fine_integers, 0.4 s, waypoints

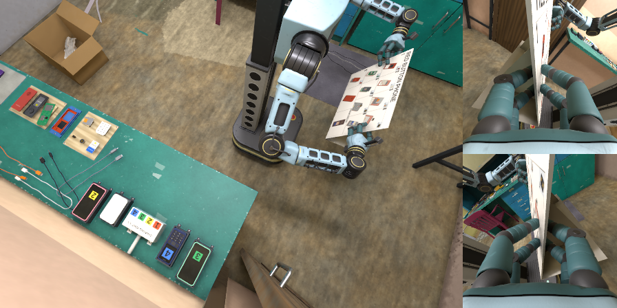R 394 -176 879, 3 95 -30, 87 -17 -47, 0, tips 18 -6 130, 19 8 131, -19 8 131, -19 -5 130. L 402 181 880, -2 -96 -30, -88 -13 47, 0, tips 18 7 130, 19 -7 131, -19 -8 130, -19 6 130. Base. Camera 100 -784 1774, -15 29 -95, 90 43 -1
39413,-17613,87882,-16945,-9581,-7407,0,1843,-629,13014,1857,751,13090,-1857,843,13086,-1857,-522,13026,40223,18081,87985,16588,-9943,7084,0,1840,707,13050,1857,-706,13050,-1857,-781,13040,-1857,624,13030,0,0,0

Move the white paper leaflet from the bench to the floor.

39407,-17626,77092,-16959,-9593,-7411,0,1850,161,12688,1857,-905,12217,-1857,-942,12099,-1857,955,12261,40232,18079,77143,16611,-9933,7075,0,1843,60,12809,1857,805,12272,-1857,993,12056,-1857,-467,12540,2,-4,0
